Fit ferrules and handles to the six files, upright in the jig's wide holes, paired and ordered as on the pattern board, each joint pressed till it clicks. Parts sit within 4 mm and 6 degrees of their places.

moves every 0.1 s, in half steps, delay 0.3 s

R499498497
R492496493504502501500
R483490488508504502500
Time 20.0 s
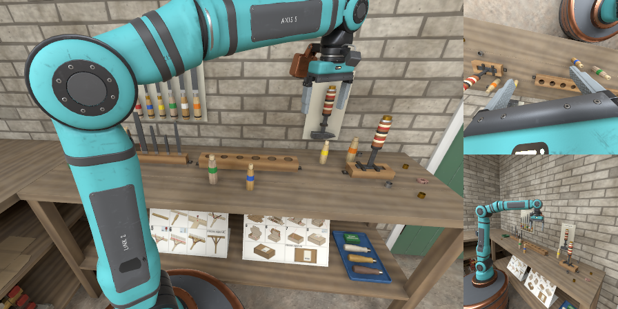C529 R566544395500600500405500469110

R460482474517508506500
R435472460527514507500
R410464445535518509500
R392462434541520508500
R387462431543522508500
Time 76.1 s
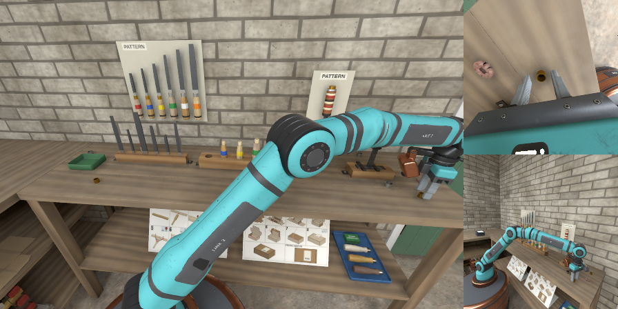C529 R669621392500600500465500406040

hold
hold
hold
hold
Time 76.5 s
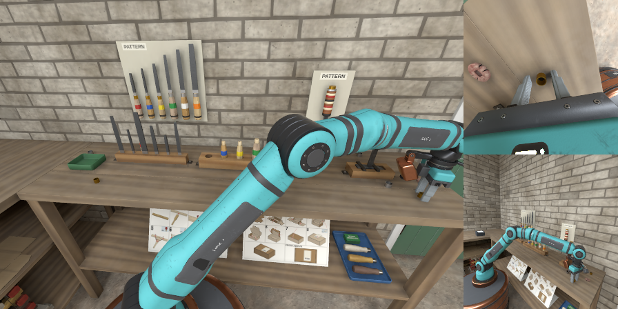C529 R669623392500600500465500406030

hold
R497482499
R494466500
R472440506
R446424516
R410424528
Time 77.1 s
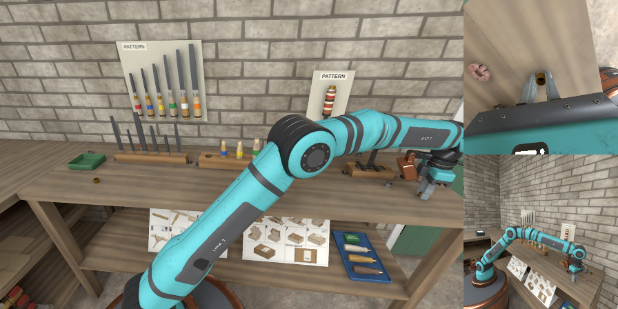C529 R669622392500600500465500406018

R382434538
R365448545
R356458548
R353460547
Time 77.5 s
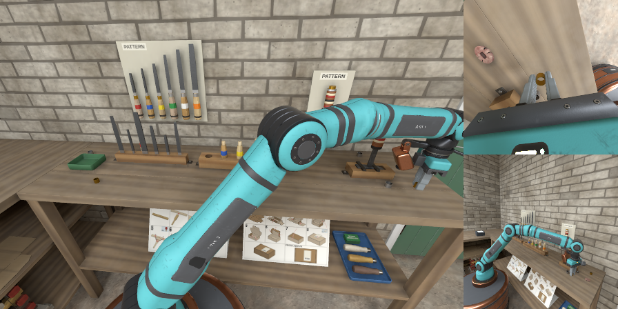C529 R661612395500600500465500407018

R353462547
R352462545
R353462547
R351462548
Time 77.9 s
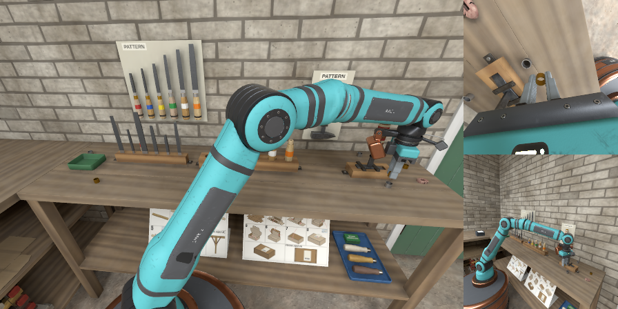C529 R643607401500600499464500407018

R351462548
R351462548
R353462547
R353462547
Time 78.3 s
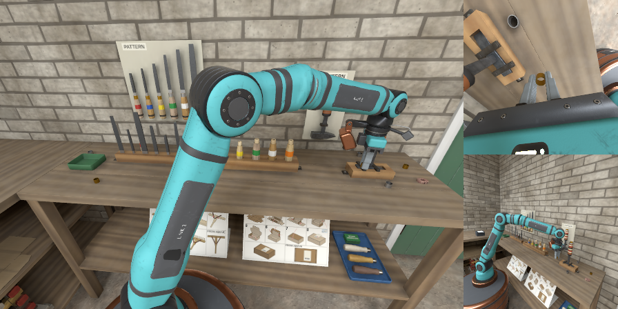C529 R618601410500600499465500407018

R353462547
R353462547
R353462547
R353462547
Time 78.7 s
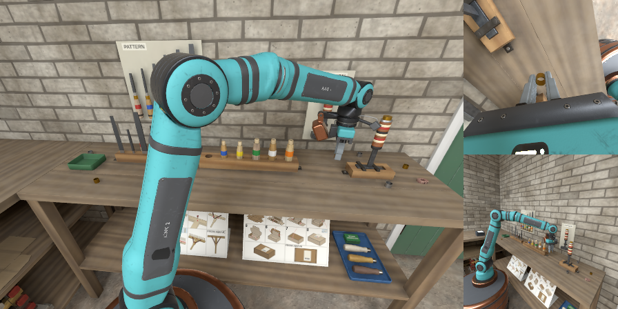C529 R596595417500600499465500407018

R353462547
R351462548
R351460548
R353462547
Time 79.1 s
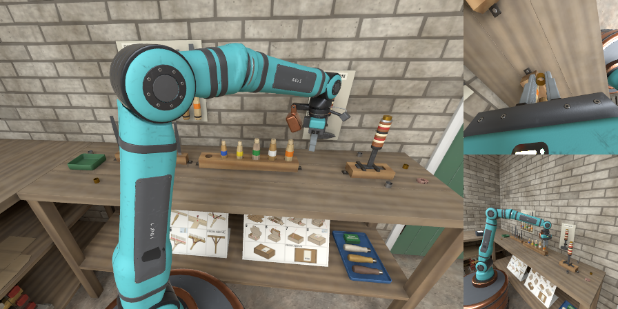C529 R573590425500600499464500407018

R353462547
R353462547
R353462547
R351466548
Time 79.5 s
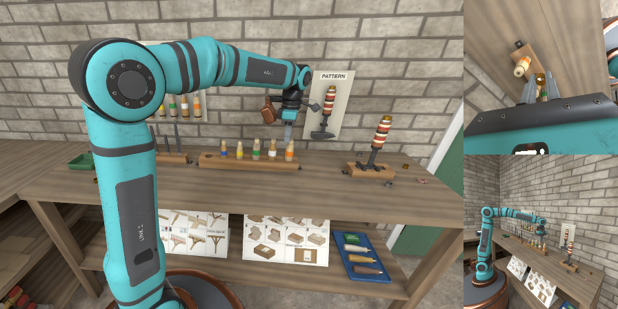C529 R551585433501600499464500407018

R353476547
R360496547
R373518542
R407534531
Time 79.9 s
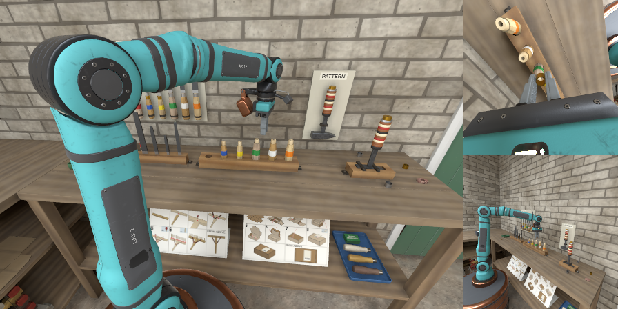C529 R532580439501600499464500407018

R441538518
R473530508
R488518502
hold
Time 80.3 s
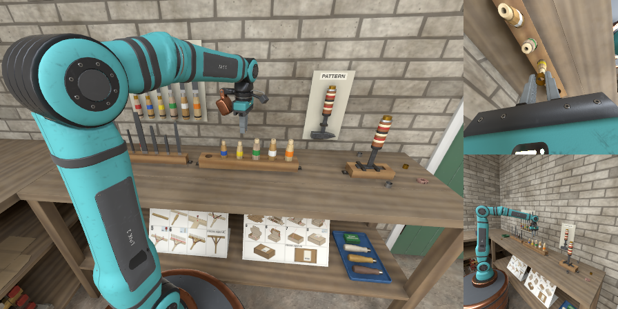C529 R511582446500600499465500406018

R497502499
hold
hold
hold
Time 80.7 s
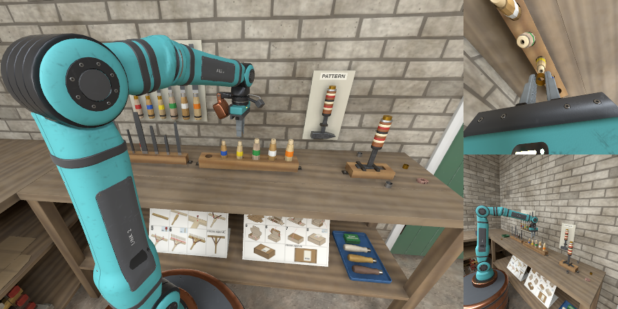C529 R509585447500600500465500407018

hold
R499510496
R499522496
R499528496
R499530498502500499500
R499526498
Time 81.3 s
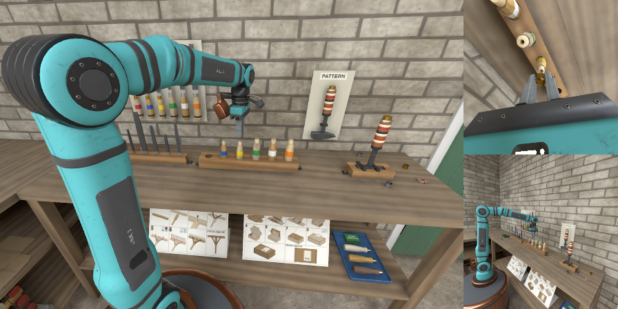C529 R509586447500600500465500406018

R499524498
R499520496
R499518496
hold
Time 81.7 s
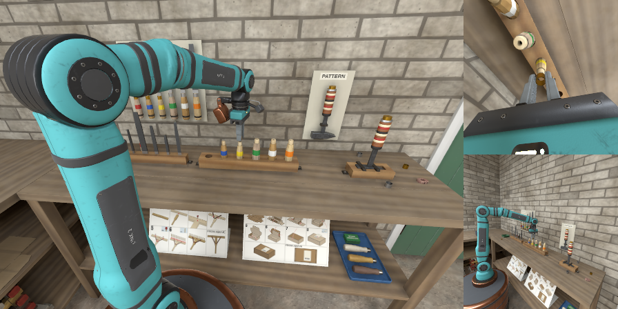C529 R509591447500600500465500406018

R499506498
hold
hold
hold
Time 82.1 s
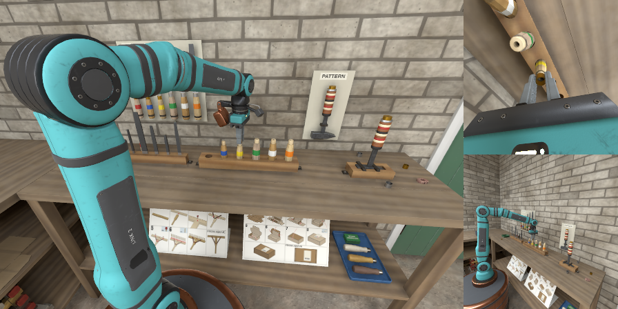C529 R509594447500600500465500406018

hold
R497500499
R497504499
R497508499
R499510498500500500513
hold
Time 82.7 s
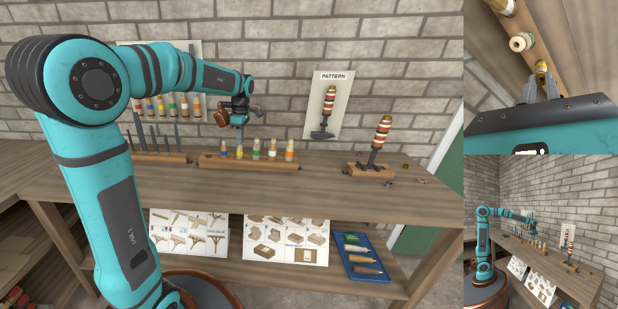C529 R509595447500600500465500406018

hold
hold
R499496496
R499486496
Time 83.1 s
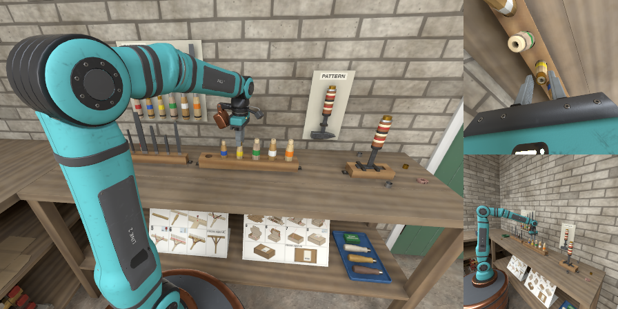C529 R509596447500600500465500406031

R499474496
R497462497
R497460499
R497468499
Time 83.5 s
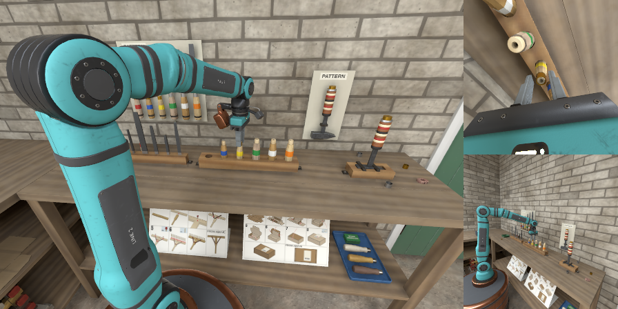C529 R509596447500600500465500406031

hold
hold
R499496498500500500478
hold
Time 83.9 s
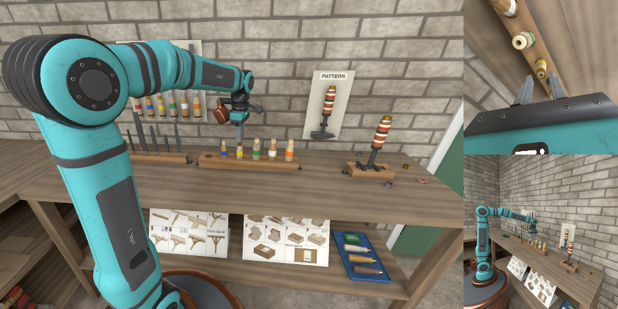C529 R508591447500600500465500406031

hold
hold
hold
R499508498
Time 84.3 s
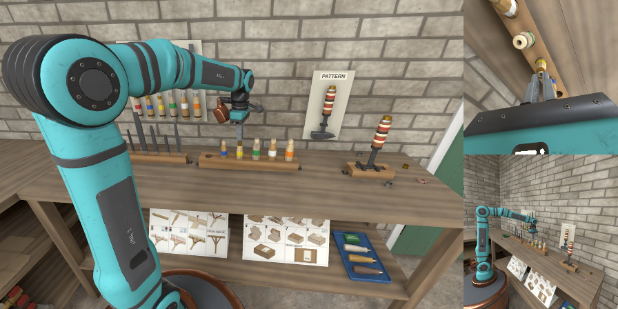C529 R508590447500600500465500406008

R499518498
R499530498
R499536498
R497538497
R497542499
R497544499
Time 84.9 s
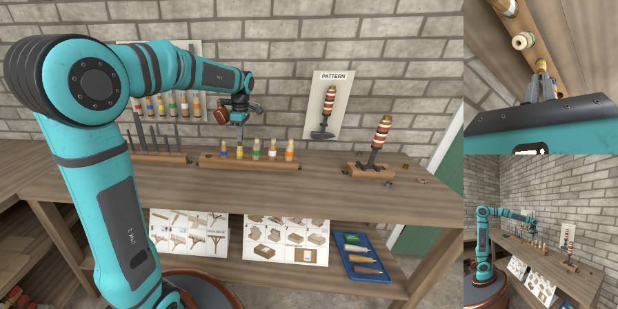C529 R509593447500600500465500406008

R499544498
hold
hold
R499532498
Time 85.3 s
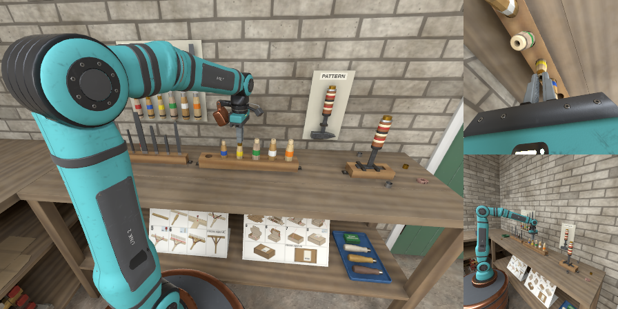C529 R509593447501600501465501407009

R499520498
R499510498
R499498496
R499484496
R495466498
R485430499
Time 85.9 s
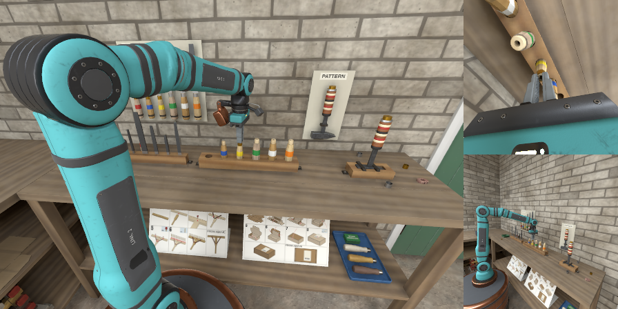C529 R509593447500600500465500406009

R467400502
R433390508500502500500
R398396513500504500534
R368418518500506500500
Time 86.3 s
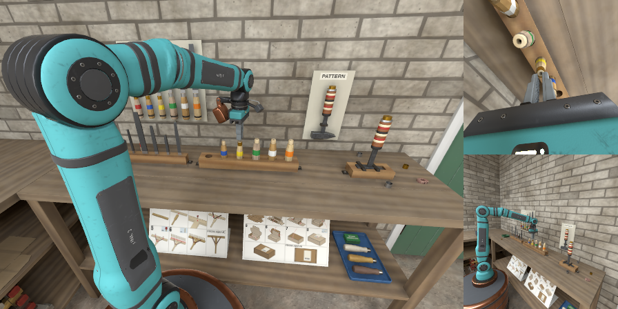C529 R508588447500600500465500406008

R347438521500506500500
R339456523500508500500
R333466525
R332472524501508502500
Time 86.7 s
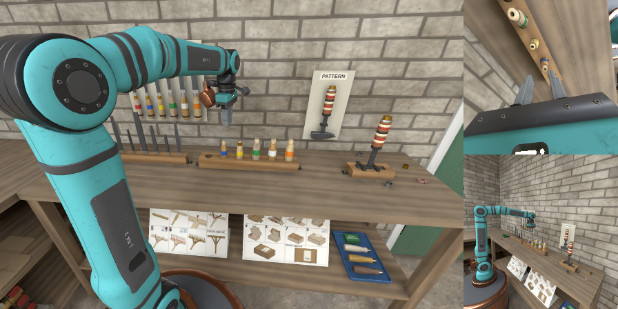C529 R493573450500600500463500407041

R332474524501506502500
R332476526501506502500
R332476526501506502500
R331476525501506502500
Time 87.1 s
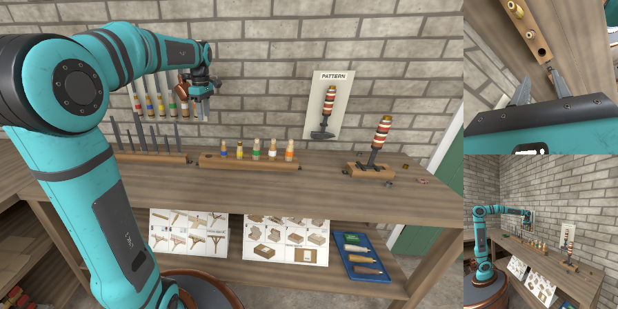C529 R468568454501600500459500409042

R330476524501508502500
R331476526
R330474526501506502500
R331474525501506502500
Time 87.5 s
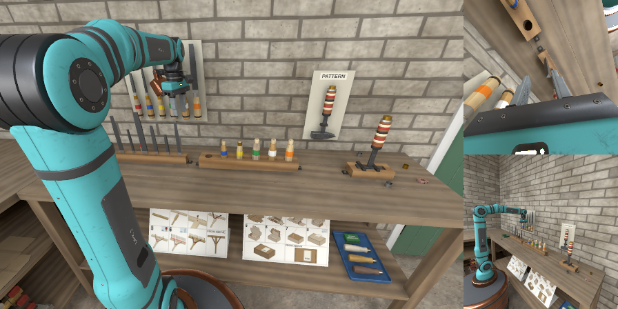C529 R443565458501600500456500410042

R331476526501508502500
R330476525
R331476527501506502500
R330476527499506503500
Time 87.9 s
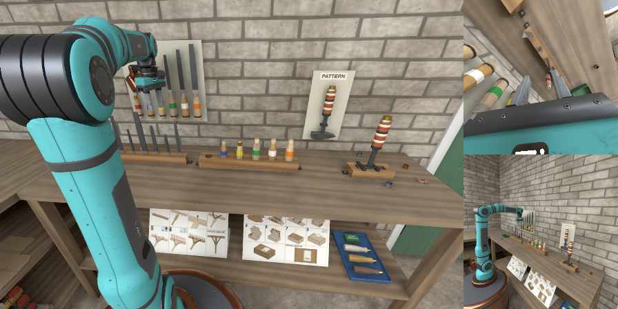C529 R418561462501600500453501412042

R331476525499508503500
R331476527
R332476526500508500500
R331476526
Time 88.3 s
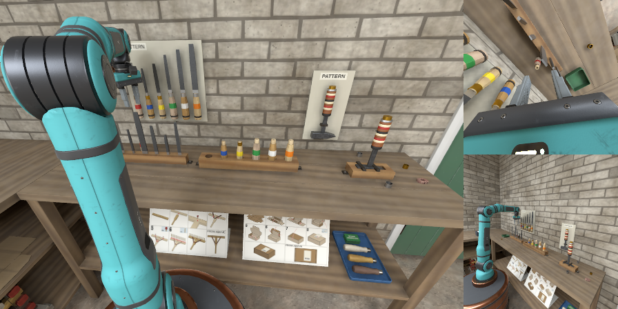C529 R393557466501600500450501413042

R332476527500506500500
R333476526501506502500
R333478527501508502500
R334484525501508502500
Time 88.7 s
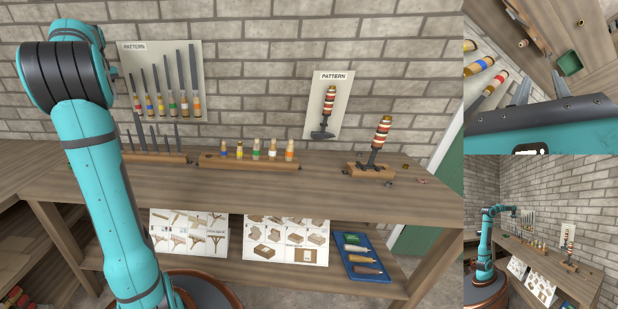C529 R367554470501600500447501415042

R336498526499508503500
R347530523
R364566520499506503500
R398606515
